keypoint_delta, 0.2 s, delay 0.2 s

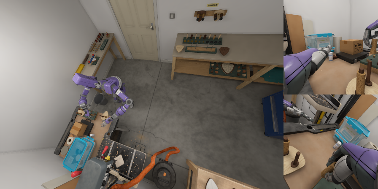R -1111 1397 314, 0 100 0, 8 0 -100, 16, tips 15 31 124, 23 62 125, 6 63 125, -10 42 58. L -876 1454 228, -65 76 9, 54 37 76, 30, tips 56 -104 74, 27 -144 97, 4 -153 102, -18 -145 97. Base. Camera 1553, -20 90 38, 98 21 0

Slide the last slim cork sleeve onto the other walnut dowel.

R584487497502499487500499516t501508498i499496499m500497499r500499500 L500500500503502504498498497t500500500i500501500m500500500r500499500 B500500500
